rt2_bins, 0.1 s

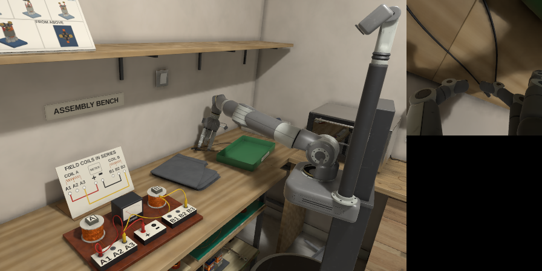R 770 -273 31, 20 17 -96, -41 91 8, 20, tips 0 -23 158, 30 122 159, 0 21 160, -30 125 157. Base. Camera -45 1245 743, 45 -82 -36, -87 -50 5

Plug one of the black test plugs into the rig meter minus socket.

0 128 137 131 130 125 130 221 128 128 128 128 128 128 128 128 128 128 128 128 128 128 128
